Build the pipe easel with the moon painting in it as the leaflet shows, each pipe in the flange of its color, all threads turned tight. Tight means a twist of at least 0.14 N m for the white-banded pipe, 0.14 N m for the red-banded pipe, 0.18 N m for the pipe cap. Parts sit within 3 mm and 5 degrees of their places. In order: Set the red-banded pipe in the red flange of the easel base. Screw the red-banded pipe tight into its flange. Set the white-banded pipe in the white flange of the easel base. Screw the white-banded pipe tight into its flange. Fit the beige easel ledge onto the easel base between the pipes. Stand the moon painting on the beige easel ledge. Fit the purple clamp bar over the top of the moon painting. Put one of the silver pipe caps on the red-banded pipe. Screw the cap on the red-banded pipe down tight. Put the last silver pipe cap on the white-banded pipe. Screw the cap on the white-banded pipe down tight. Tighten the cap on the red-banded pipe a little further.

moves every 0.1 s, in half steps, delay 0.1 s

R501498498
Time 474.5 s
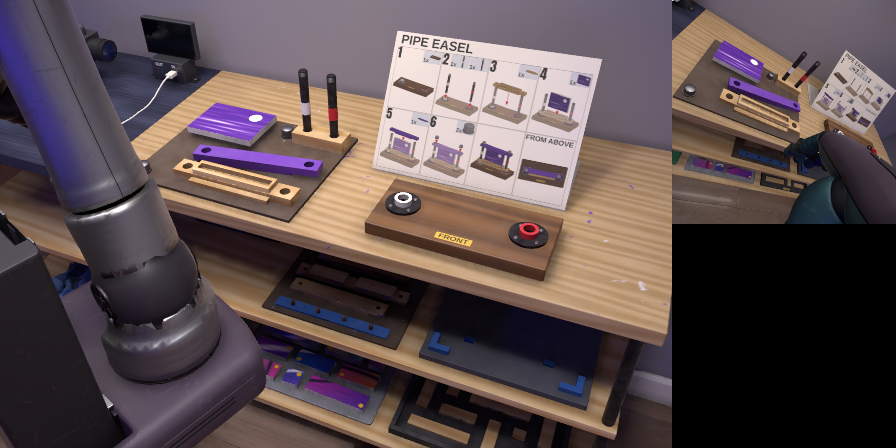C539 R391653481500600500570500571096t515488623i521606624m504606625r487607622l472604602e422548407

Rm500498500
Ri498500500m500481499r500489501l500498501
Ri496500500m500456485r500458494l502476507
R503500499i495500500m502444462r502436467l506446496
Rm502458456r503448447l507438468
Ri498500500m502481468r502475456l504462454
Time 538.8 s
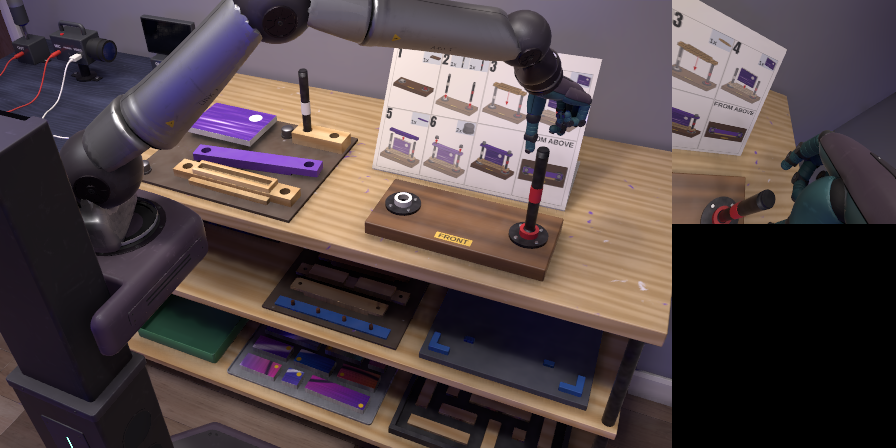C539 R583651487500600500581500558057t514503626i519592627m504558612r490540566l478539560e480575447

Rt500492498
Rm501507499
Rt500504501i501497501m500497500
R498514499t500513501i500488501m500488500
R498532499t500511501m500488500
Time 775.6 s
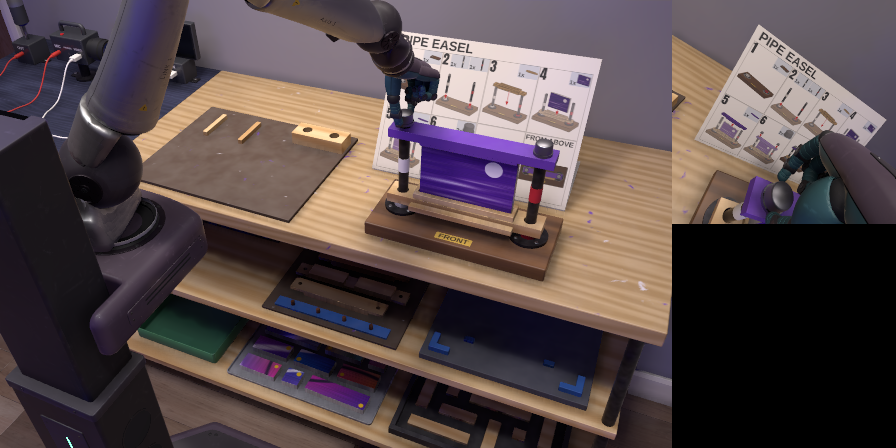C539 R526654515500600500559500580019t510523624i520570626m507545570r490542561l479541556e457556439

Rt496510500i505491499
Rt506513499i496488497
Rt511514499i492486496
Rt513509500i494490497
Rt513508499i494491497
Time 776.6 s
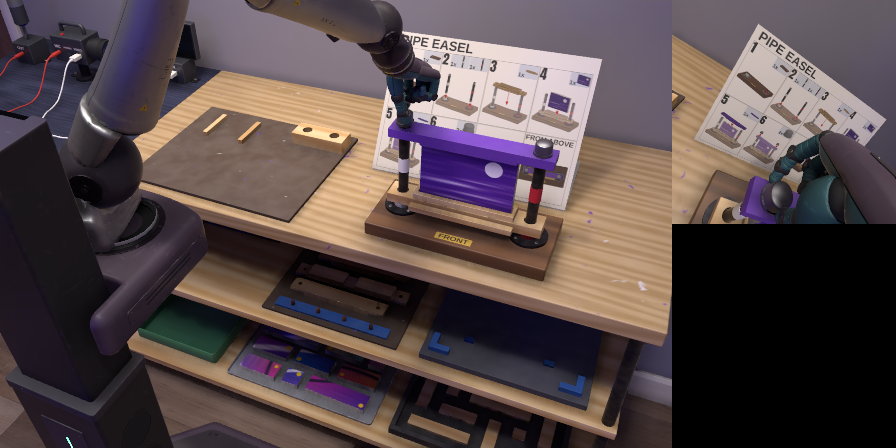C539 R526654515500600500559500580009t504530625i525562625m507545570r490542561l479541556e457556439

Rt513514496i495488496
Rt511516495
Rt504500499i498501500
Rt502497499i499504500
Rt501496500i499505500
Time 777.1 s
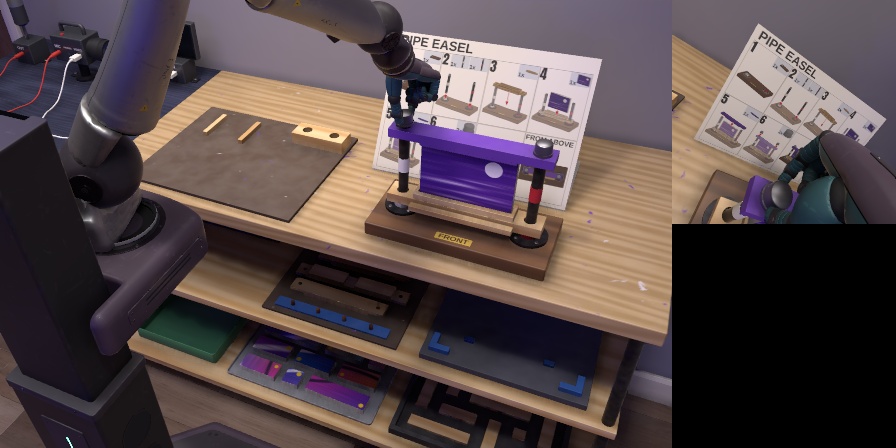C539 R527654515500600500559500580014t515526625i515566625m507545570r490542561l479541556e457556439

Rt497498500i503504500
Rt489501500i509500500
Rt483505500i515495500
Rt484508500i515492500
Rt492509500i508491500
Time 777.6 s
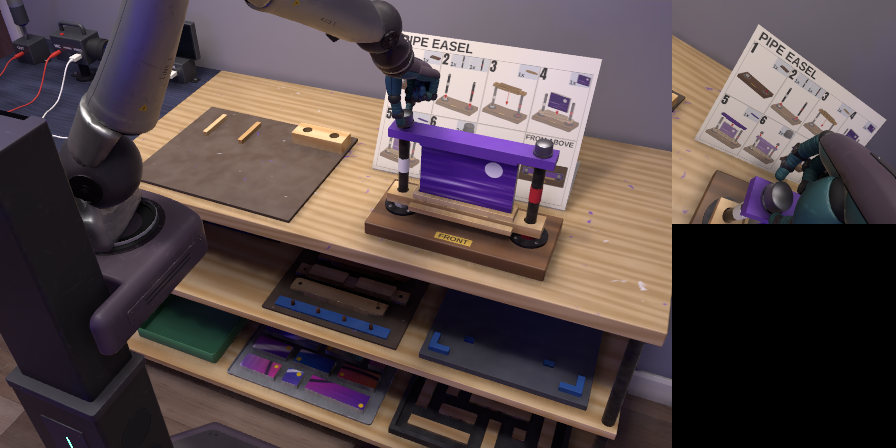C539 R526654515500600500559500580017t506524624i524569625m507545570r490542561l479541556e457556439

Rt502512499i499489498
Rt510514499i493487497
Rt511513499i492487496
Rt513508500i494491497
Rt513508499i494491496
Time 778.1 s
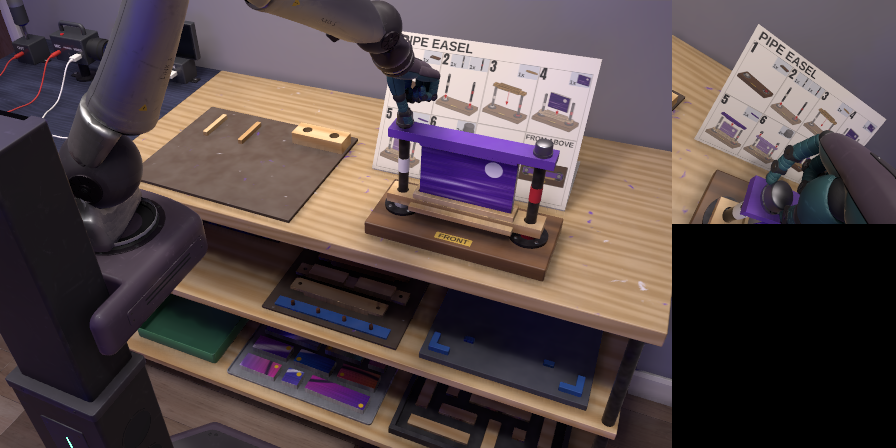C539 R526654515500600500559500580003t499534625i529559625m507545570r490542561l479541556e457556439

Rt514509498i494491496
Rt514510497i493491495
Rt514511496i493490495
Rt514512496i493489495
Rt513514496i494488496
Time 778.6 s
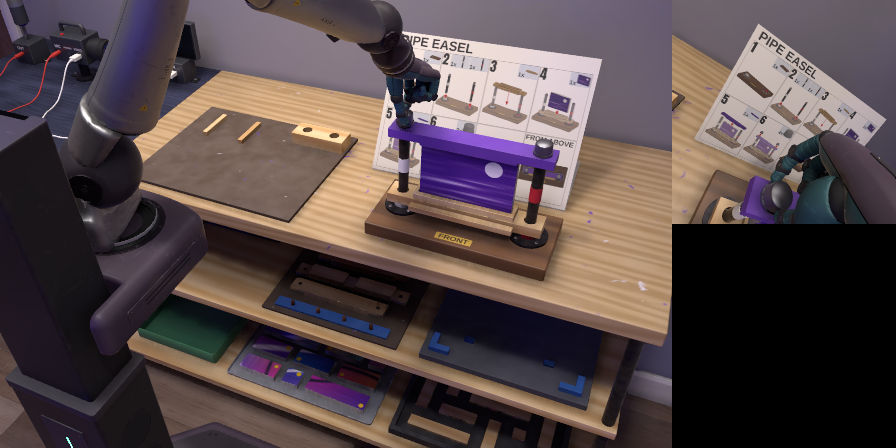C539 R527654515500600500559500580010t505529625i524563625m507545570r490542561l479541556e457556439

Rt511515496i496487496
hold
Rt503499499i498503500
Rt501496499i498505500
Rt499496499i500505500
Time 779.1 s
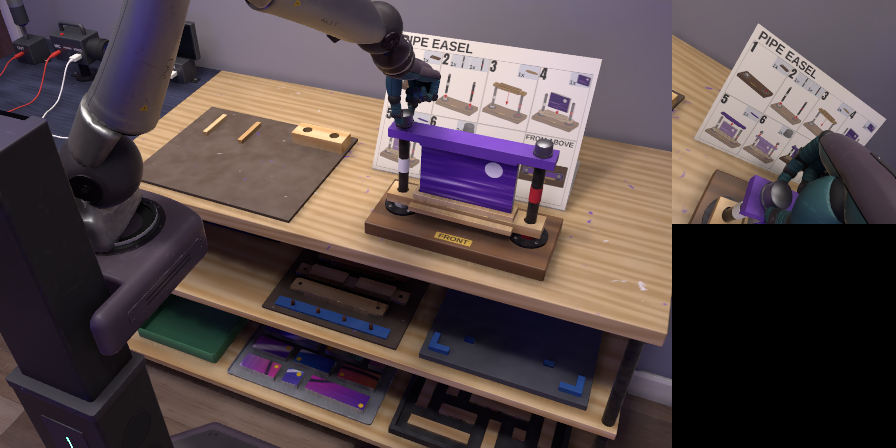C539 R527654514500600500559500580014t515526625i516566625m507545570r490542561l479541556e457556439

Rt493499500i507502500
R499500497t486503500i514497500
Rt483508500i516493500
Rt488509500i511491500
Rt498511500i502490499
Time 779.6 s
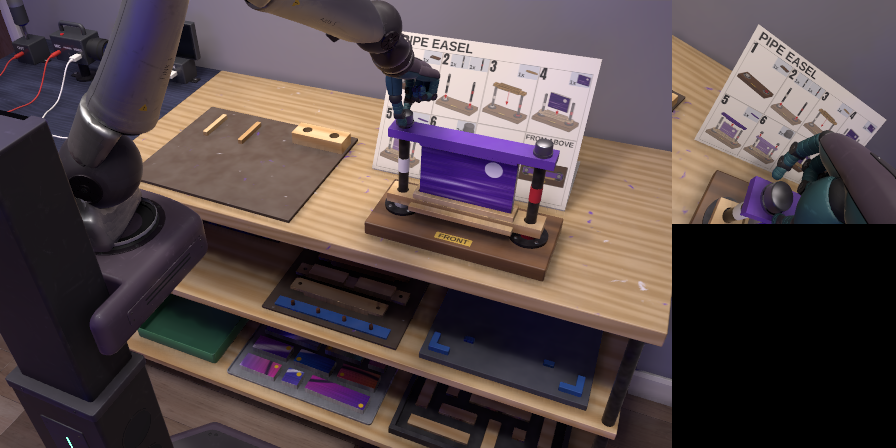C539 R526654515500600500559500580015t503526624i528567625m507545570r490542561l479541556e457556439

Rt507513499i495488497
Rt511514499i492487496
Rt512509500i493490497
Rt513508500i494491497
Rt513508498i493491496
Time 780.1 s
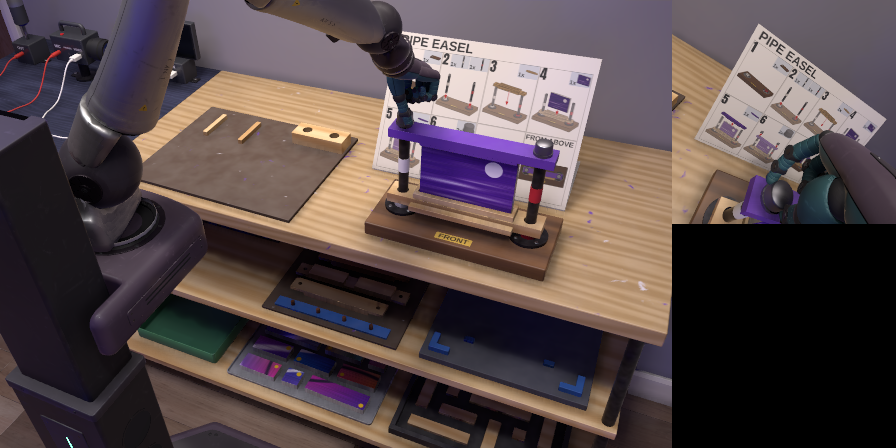C539 R526654515500600500559500580003t500534625i529559625m507545570r490542561l479541556e457556439

Rt514509498i493491496
Rt514510496i493490495
Rt514512496i493489495
Rt513513496i493488496
Rt512515496
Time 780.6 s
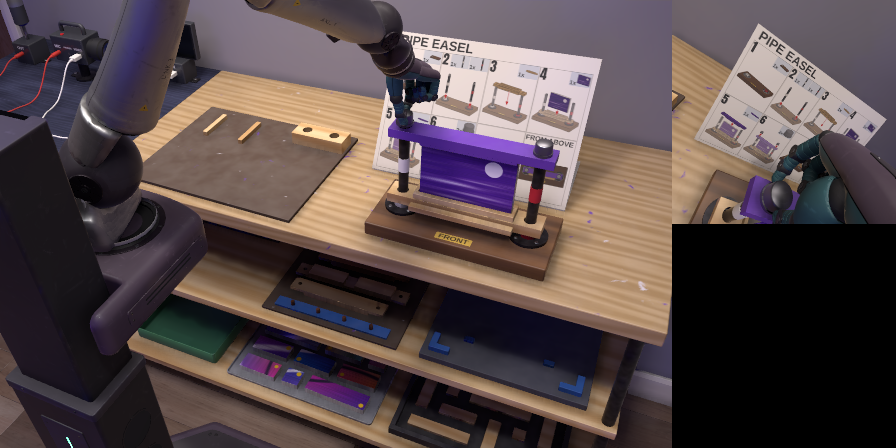C539 R527654515500600500559500580011t508528625i522564625m507545570r490542561l479541556e457556439

Ri498487496
Rt503500499i498501500
Rt501496499i499504500
Ri499505500
Rt495498500i504503500
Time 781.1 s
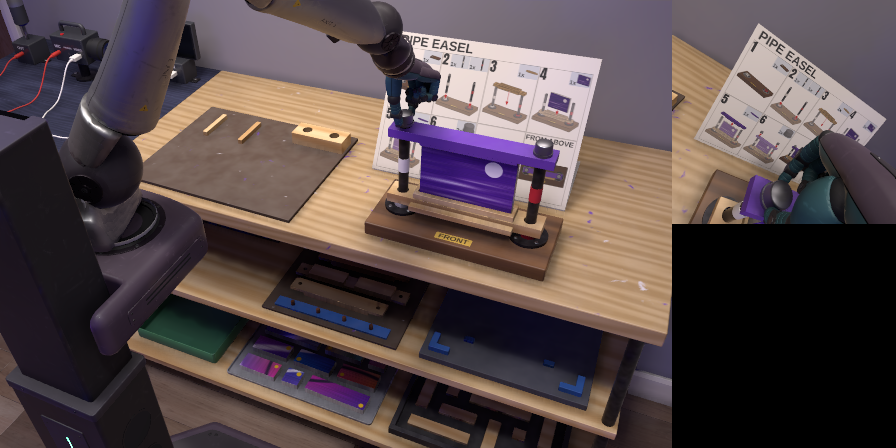C539 R527654515500600500559500580016t516525624i515567626m507545570r490542561l479541556e457556439

Rt488501500i511499500
Rt483506500i516494500
Rt485509500i515492500
Rt493510500i506491499
Rt504512500i497489498
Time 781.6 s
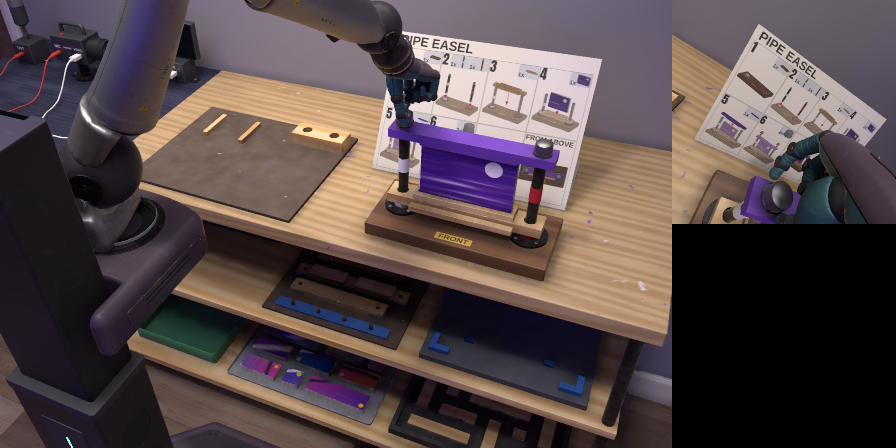C539 R526654515500600500559500580012t499527625i530565626m507545570r490542561l479541556e457556439

Rt511514499i492486496
Rt513509500i493490497
Rt513508499
Ri494491496
Rt513509498i493491496
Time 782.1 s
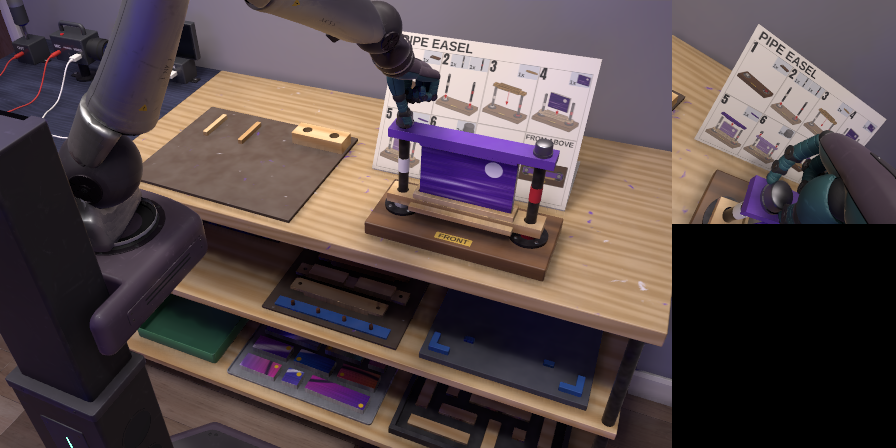C539 R526654515500600500559500580004t501533625i529560625m507545570r490542561l479541556e457556439

Rt513510497i492491495
Rt514511496i492490495
Rt514512496i494489496
Rt512514496i495487496
Rt510515495i497487496
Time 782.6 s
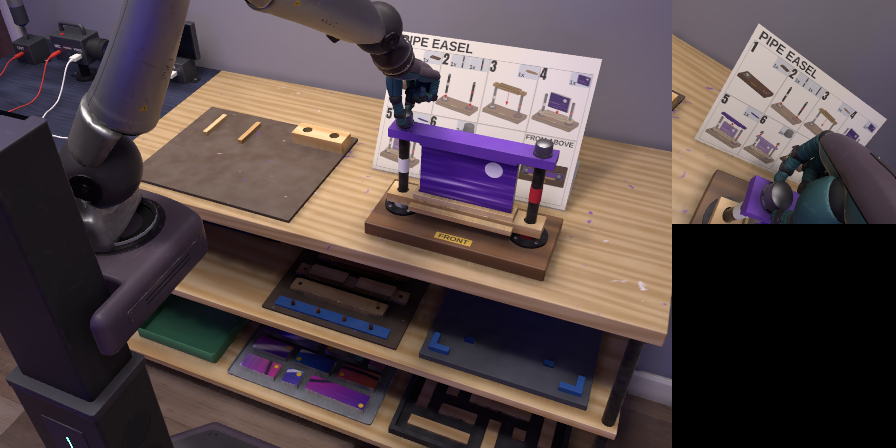C539 R527654515500600500559500580012t509527625i520565625m507545570r490542561l479541556e457556439

Rt504500499i497501500
Rt502498499i499503500
Rt501496500i499505500
Rt498497500i501504500
R498500499t491500500i508501500
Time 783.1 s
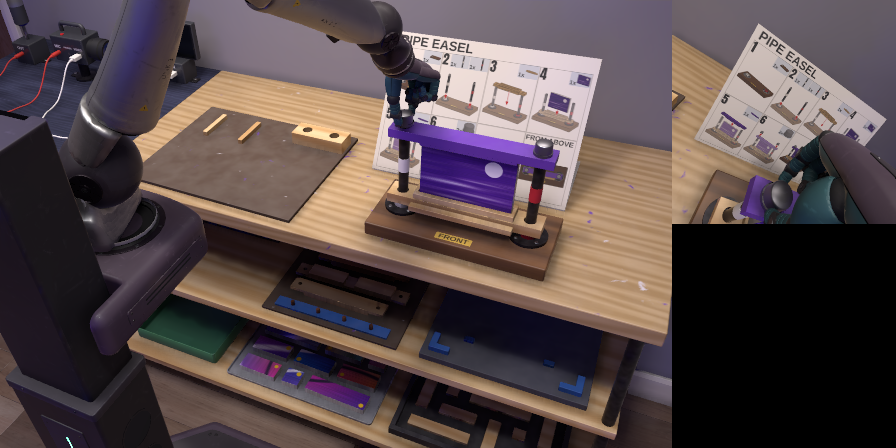C539 R526654515500600500559500580017t515524624i515568625m507545570r490542561l479541556e457556439

Rt485504500i515496500
Rt483508500i516492500
Rt490509500i510491500
Rt500511500i501490499
Rt509514499i494487497
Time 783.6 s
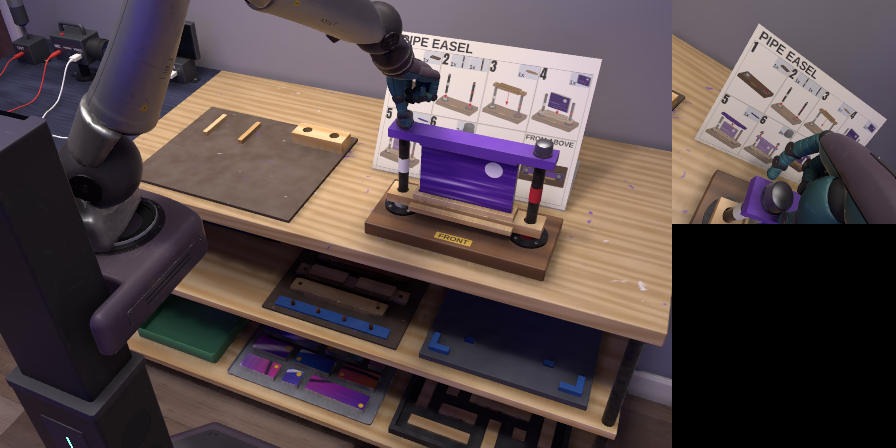C539 R526654515500600500559500580010t497529625i532563625m507545570r490542561l479541556e457556440

Rt512514498i492487495
Rt512509500i493491497
Rt512508499
Rt513508498i493491496
Rt514510497i493491495
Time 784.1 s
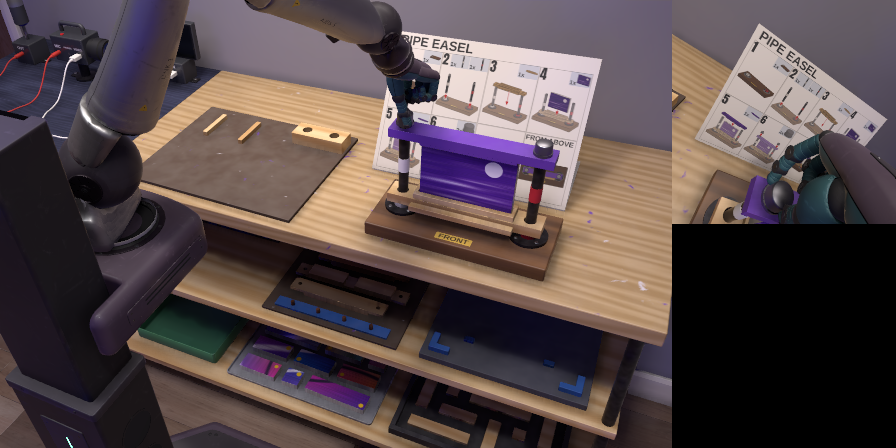C539 R526654515500600500559500580005t501532625i528560625m507545570r490542561l479541556e457556440

Rt514511496i493491495
Rt513513496i493490496
Rt512514496i494488496
Rt511515495
Ri499487496
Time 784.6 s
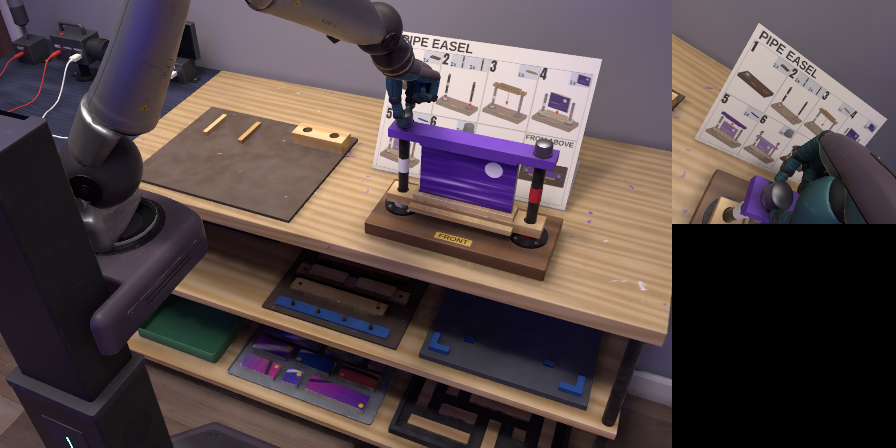C539 R527655515500600500559500580013t511527625i518565625m507545570r490542561l479541556e458556439

Rt502499499i498502500
Rt501496500i499505500
Rt499496500i499505500
Rt493498500i505503500
Rt486502500i512499500
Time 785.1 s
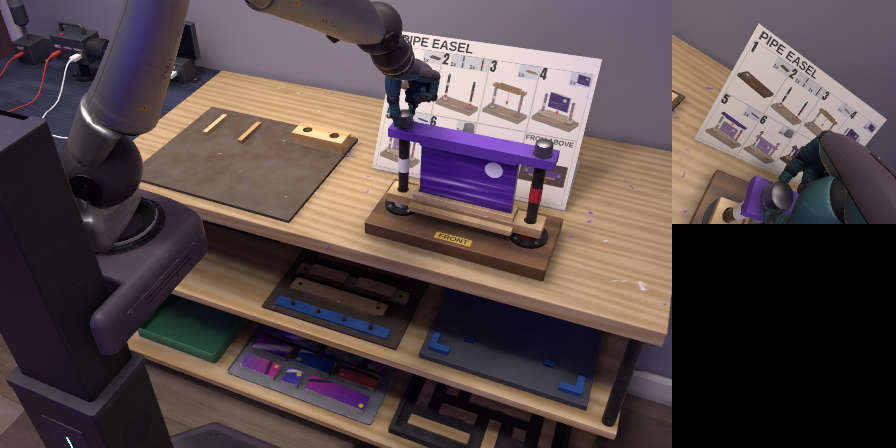C539 R526654515500600500559500580018t516523624i515569625m507545570r490542561l479541556e458556439

Rt483507500i517494500
Rt487510500i513491500
Rt496511500i504490499
Rt506513499i496488498
Rt511514498i492487496
